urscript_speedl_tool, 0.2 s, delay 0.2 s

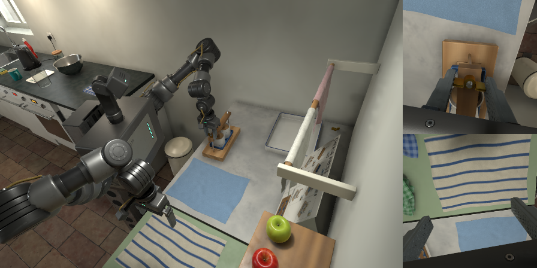R -245 695 410, 0 100 0, -89 0 45, 110. L -74 861 956, 0 100 1, -81 0 59, 41. Base. Camera 1026, -10 66 75, 99 14 0

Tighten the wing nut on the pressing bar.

speedl(in_tool([0.000, 0.000, 0.000, 0.00, 0.00, 0.00]), a=5) # right
rq_move(0) # right
speedl(in_tool([0.000, 0.000, 0.000, 0.04, 0.02, 0.41]), a=5) # left
rq_move(174) # left
set_base([0.000, 0.000, 0.00])
